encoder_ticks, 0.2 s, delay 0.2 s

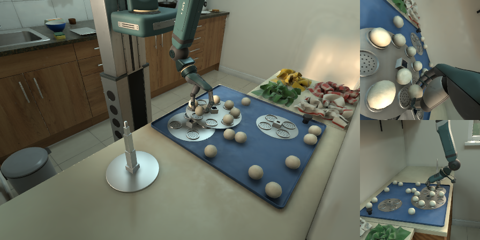R joints 20 61 137 -65 -33, 427 -136 59, 13 -39 -91, 99 11 9, 33, tips 15 22 125, 21 71 125, 4 69 125. Torso joints 827. Base. Camera 701 -770 494, -40 70 -59, 85 52 3
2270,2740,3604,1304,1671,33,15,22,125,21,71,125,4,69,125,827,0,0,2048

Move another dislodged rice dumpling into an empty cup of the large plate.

2271,2798,3594,1212,1651,18,15,25,124,21,69,125,4,68,125,827,0,0,2048
